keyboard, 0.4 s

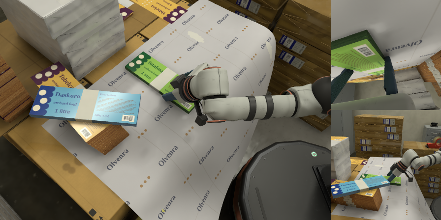R 41 638 436, -45 82 37, -63 0 -78, 96. Camera 1137, 4 85 52, 100 -5 0

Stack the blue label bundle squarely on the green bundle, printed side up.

> a6 r38 s7 q1
